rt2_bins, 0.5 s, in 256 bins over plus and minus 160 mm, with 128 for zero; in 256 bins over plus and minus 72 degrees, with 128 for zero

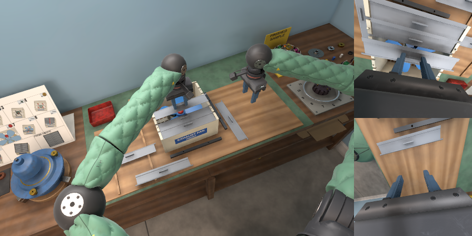R 515 -552 152, 0 0 -100, 88 -47 0, 54. L 712 -323 181, 0 0 -100, 49 87 0, 39. Base. Camera 289 65 879, 45 -38 -81, -75 -65 -11

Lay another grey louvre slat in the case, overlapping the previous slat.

0 128 128 128 128 128 128 130 127 128 114 128 128 128 186 128 128 128
